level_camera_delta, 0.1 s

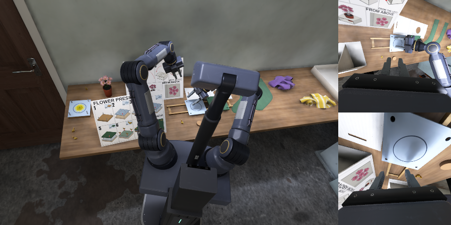R 258 1097 960, -58 80 -14, 49 20 -85, 58. L 130 844 927, 41 91 8, 89 -42 18, 20. Base. Camera 1172, 7 79 60, 100 -9 0

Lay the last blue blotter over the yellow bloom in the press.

R525493517517477499462 L529544500500499500500 B500500500
